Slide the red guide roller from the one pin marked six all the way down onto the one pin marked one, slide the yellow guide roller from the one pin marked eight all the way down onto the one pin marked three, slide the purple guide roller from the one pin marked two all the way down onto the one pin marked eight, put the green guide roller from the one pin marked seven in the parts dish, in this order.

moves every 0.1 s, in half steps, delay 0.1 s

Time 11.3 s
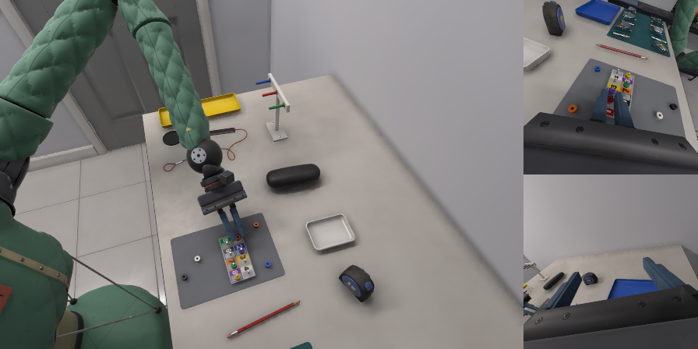C553 R534616228573515566566511425110e432713163 L482667330538553424410500456013e403571462

L498508501
L498508501
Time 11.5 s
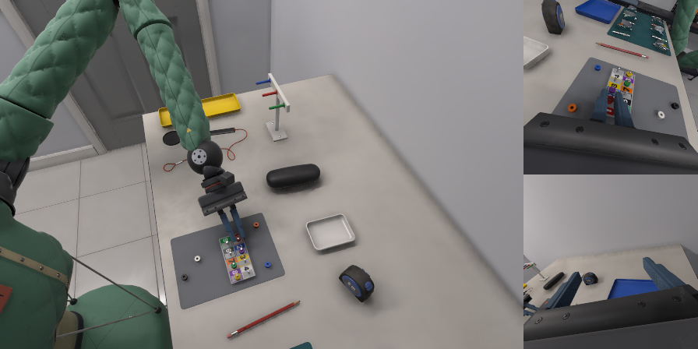C553 R534616228573515566566511425110e432713163 L482668330538553424410500456013e404572463

L498508501
L498508501
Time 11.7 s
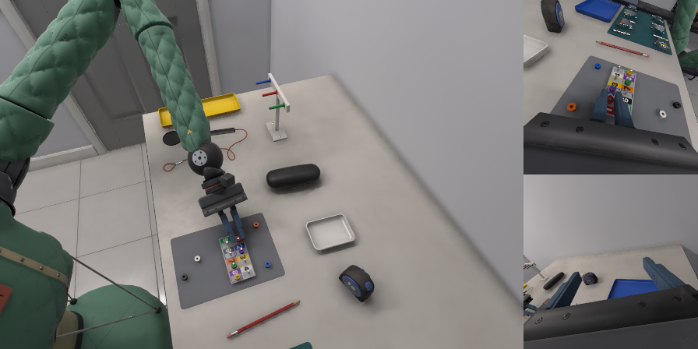C553 R534616228573515566566511425110e432713163 L482669330538553424410500456013e404573463

L498506501
hold
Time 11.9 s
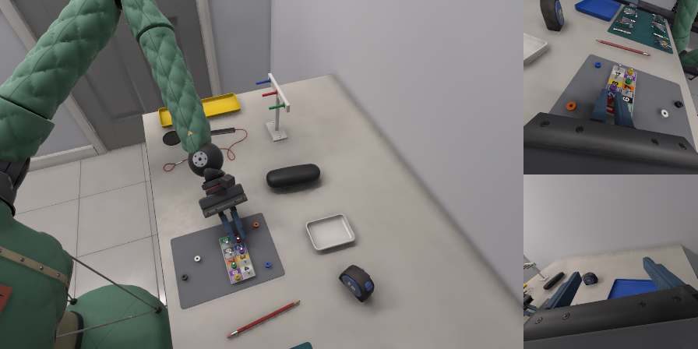C553 R534616228573515566566511425110e432713163 L482670330538553424410500456013e405574463

hold
L497498499500500500510
